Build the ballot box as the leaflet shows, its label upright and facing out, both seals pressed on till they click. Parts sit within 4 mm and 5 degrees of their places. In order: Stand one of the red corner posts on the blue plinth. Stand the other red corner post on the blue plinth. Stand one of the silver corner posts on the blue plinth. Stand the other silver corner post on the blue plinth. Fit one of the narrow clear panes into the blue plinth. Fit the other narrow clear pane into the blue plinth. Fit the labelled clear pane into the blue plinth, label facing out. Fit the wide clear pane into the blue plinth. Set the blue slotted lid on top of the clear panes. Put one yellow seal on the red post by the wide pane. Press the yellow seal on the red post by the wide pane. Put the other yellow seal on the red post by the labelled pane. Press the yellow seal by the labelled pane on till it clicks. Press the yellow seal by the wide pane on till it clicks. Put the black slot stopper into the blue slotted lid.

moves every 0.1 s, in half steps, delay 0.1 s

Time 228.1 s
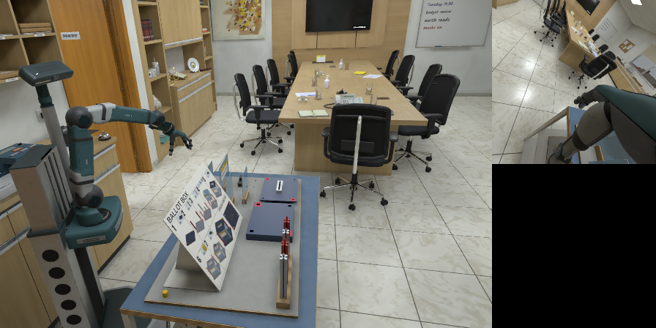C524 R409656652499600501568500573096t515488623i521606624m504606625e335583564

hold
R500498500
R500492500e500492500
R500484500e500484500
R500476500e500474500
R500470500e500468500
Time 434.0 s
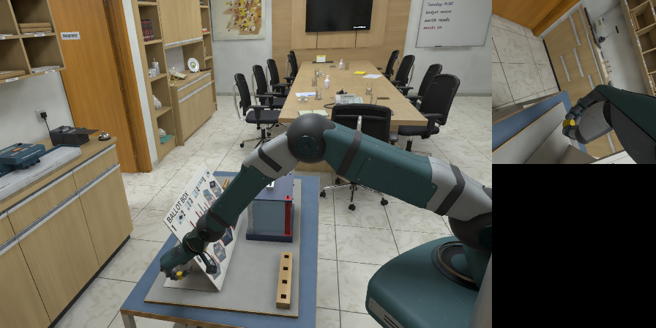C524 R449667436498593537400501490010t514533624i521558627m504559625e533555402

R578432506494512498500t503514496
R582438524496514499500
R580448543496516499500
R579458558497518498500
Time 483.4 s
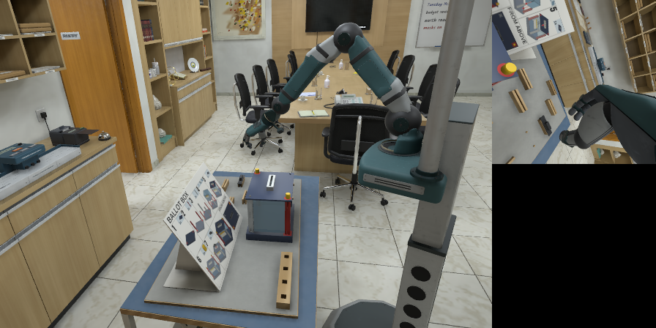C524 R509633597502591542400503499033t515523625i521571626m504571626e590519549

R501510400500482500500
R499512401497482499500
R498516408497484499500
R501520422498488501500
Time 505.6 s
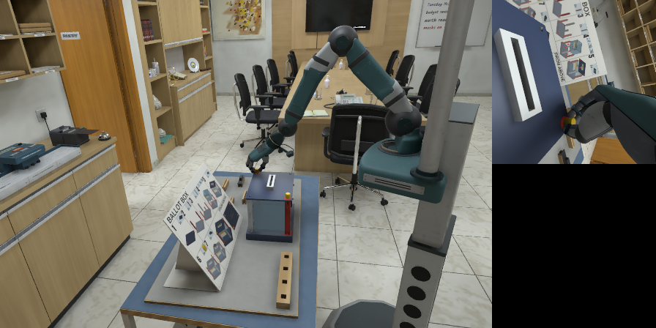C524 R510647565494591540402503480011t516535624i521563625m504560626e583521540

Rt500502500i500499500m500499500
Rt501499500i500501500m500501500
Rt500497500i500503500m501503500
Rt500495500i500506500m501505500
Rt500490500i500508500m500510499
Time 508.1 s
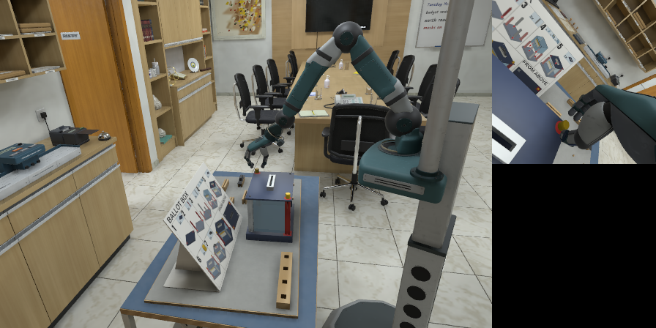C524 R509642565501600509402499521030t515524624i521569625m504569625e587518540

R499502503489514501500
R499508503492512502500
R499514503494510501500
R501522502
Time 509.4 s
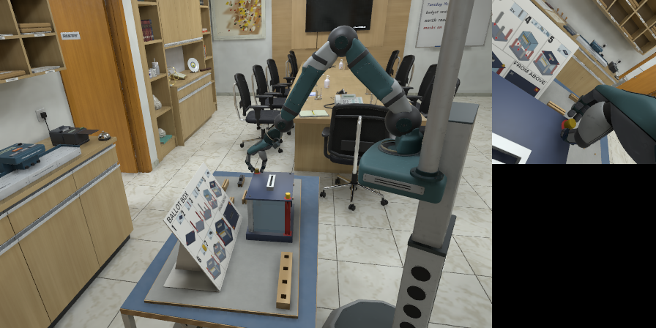C524 R509647565500600500406500534023t515527624i521565625m504565625e584521542

Rt500503500i500495500m500495500
Rt500503500i500495500m500495500
Rt500503500i500495500m500495500
Rt500504500i500495500m500494500
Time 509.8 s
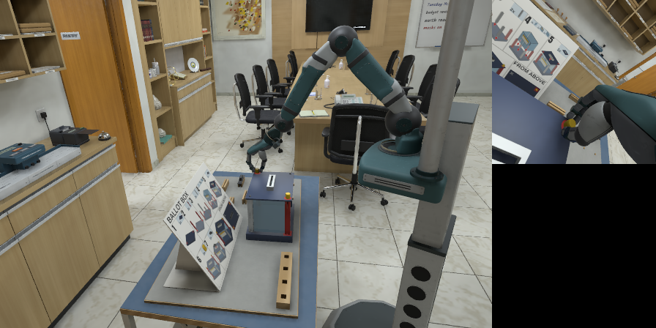C524 R509647565500600500406500534014t515530624i521559626m504560626e584521542

Rt500501501m500500499
Rt501514496i500491496m500495497
Rt503528488i499483491m500491494
Rt504533484i499480490m500488494
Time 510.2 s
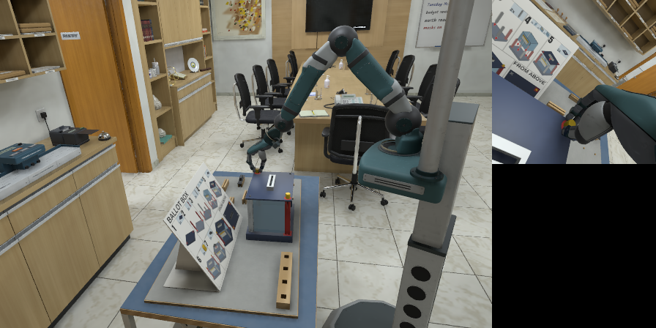C524 R509647565500600500406500534010t515532624i521556625m504558625e584521542

R500492500t503526489i498484493m501490496
R500480500t502524490i500483493m502488495
R501472502t501524490
R501474502t500524490
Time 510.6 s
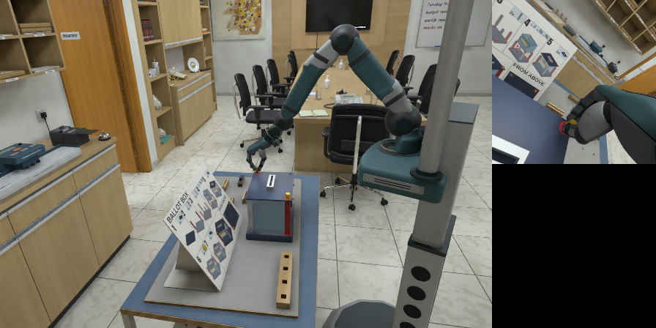C524 R509645565500600500406500534007t517535623i519556625m504558625e585520541

R500480500
hold
hold
Rt499525489i498486493
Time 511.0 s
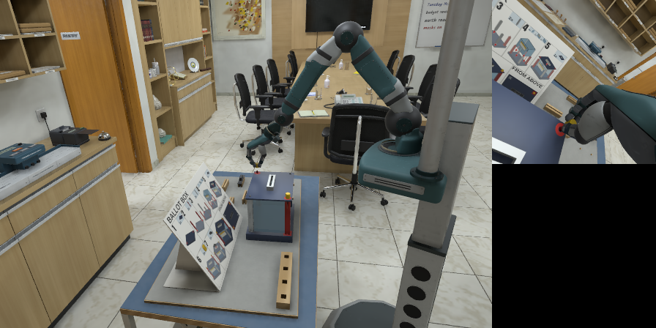C524 R509641565500600500406500534006t517535623i522554624m505558626e587518540

hold
hold
R500506500502498499500
R499510498504494498500
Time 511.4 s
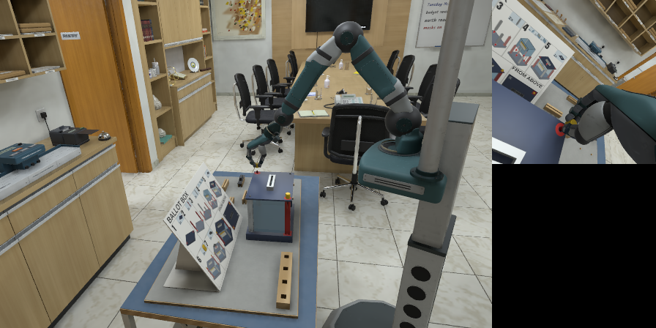C524 R509641565500600500406500534006t516534623i521554624m505558626e587518540

R499514498503492496500
R501514497503494496500
R501516497502496499500
R502516499502498499500
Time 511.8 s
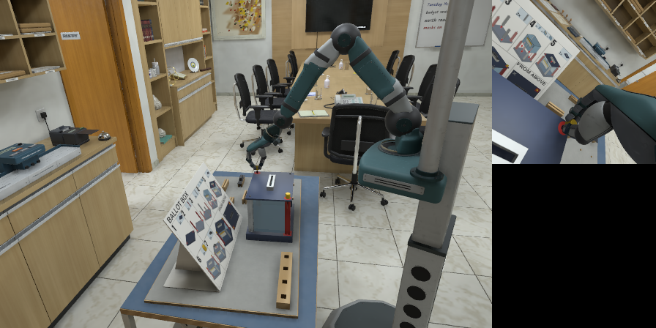C524 R509644564502600503404502529006t516534623i521554624m505558626e586519541

R500516500
R500514500
hold
hold
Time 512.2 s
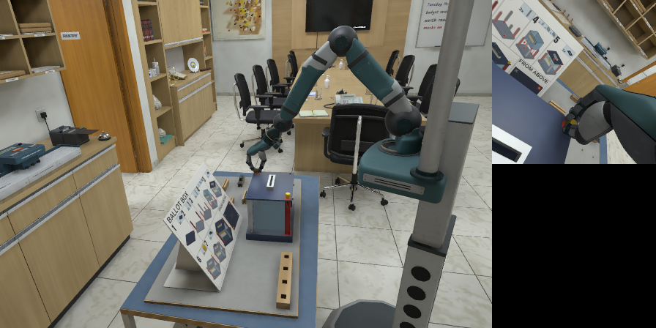C524 R509647564503600503404502529006t516534623i521554624m505558626e583521541

R500500500
Ri498487494m500487493
R500502500
R500506500
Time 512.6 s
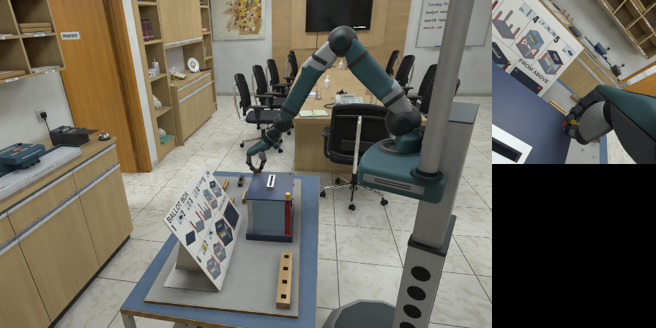C524 R509647564503600503404502529006t516534623i520554624m504558626e583521542

R502510499
R502512499t501526488i501484493m501487493
R502516499t501530486i501482492m501486493
R503520501t501532484i499482491m502484492
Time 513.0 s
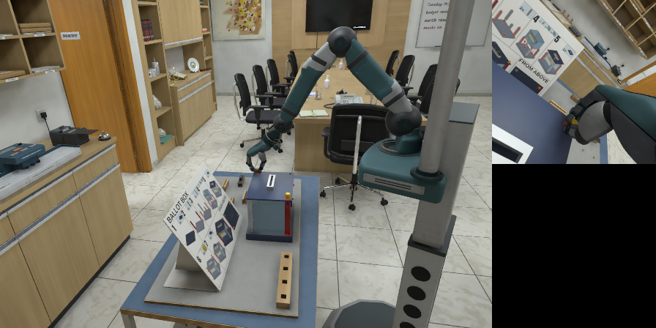C524 R509648564502600503404501529003t516536623i522551623m503558625e583522542

R500522500t501533483m502483491
Rt504533483i501482490m502485494
Rt503533483i500483491
R504520500
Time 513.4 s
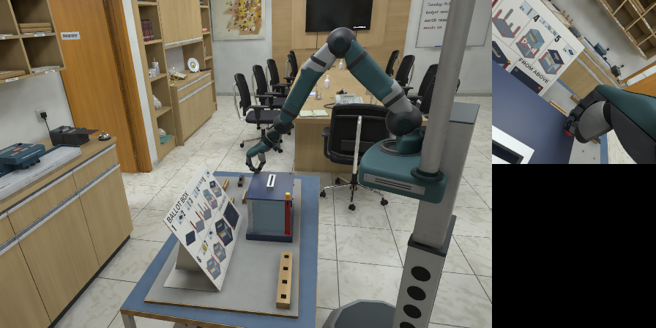C524 R508648564502600503404501528000t519540622i520547621m504556624e582523542

hold
Rt500530484i499483491m500486495
hold
Ri499482490m499488495
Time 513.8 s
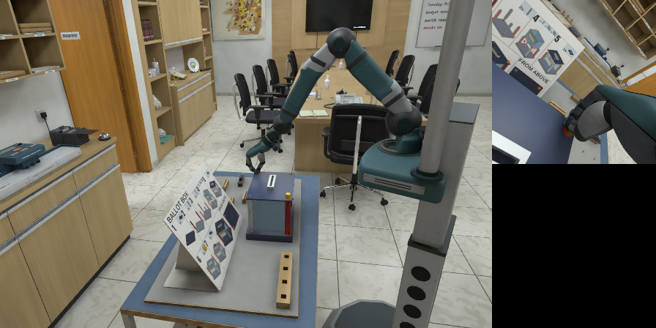C524 R508649564502600503404501528000t523542621i520548622m506552623e582523542

R509518500t499528484
R509512500t496517492i499492496m499496498
R509506500t493496500i500511501m499511501
R507500501t492482503i500517502m499517501
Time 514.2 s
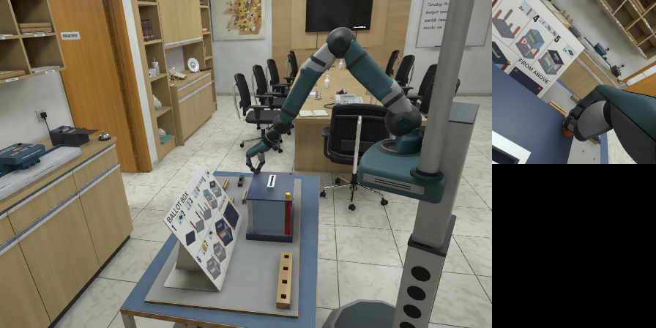C524 R508648564502600503404501528000t523542621i520550623m505553624e582522542

R505494502t493480503i501520502
Rt495483502i501519502m500515501
Rt498493501i501510501m500506501
Ri500502500m500502500
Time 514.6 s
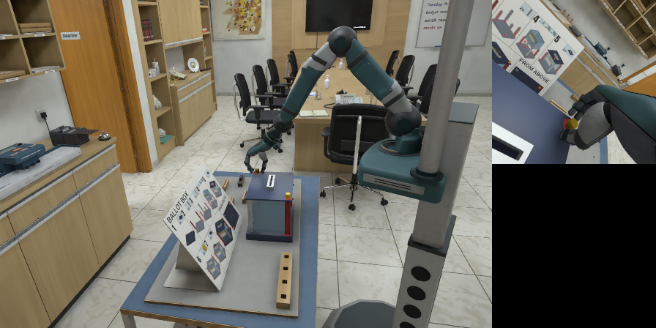C524 R509648564503600503404502529034t515523624i521572625m504572625e583522542

hold
R501498502498502501500t500501500m500499500
R501498502498504501500i500499500
R501498502497506504500
R501498502497506504500
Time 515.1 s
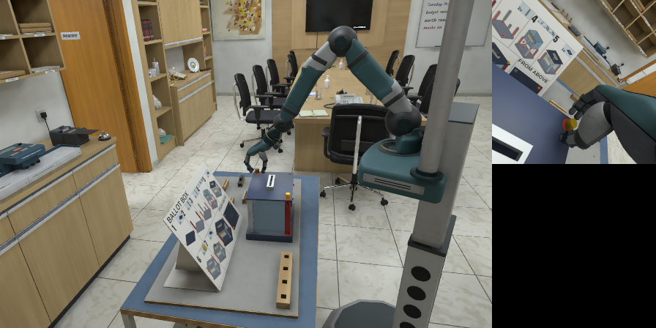C524 R509647564502600502405502530035t515522625i521572625m504572625e583521542

R499496503497504504500
R499496503499504503500
hold
hold
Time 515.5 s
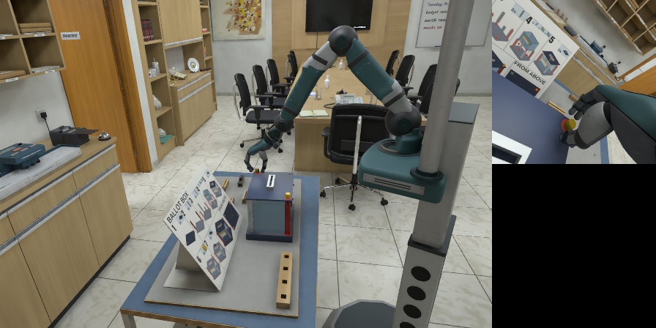C524 R509647565500600500406500533034t515522625i521572625m504572625e584521542

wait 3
Rt500506500i500496500m500495500
hold
Rt500506500i500495500m500495500
Rt500505500i500495500m500495500
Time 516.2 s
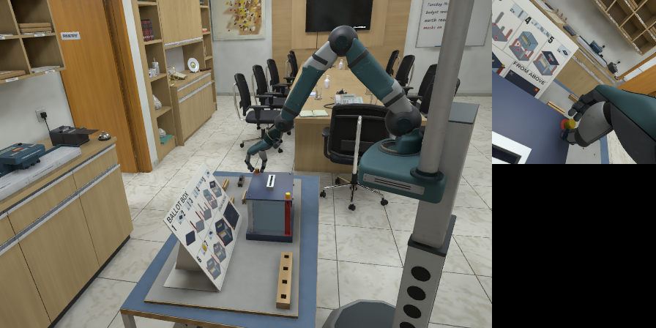C524 R509647565500600500406500534026t515527625i521568625m504568625e584521542

Rt500505500i500496500m500495500
Rt500505500i500495500m500495500
Rt500505500i500495500m500495500
Rt500503500i500495500m500495500
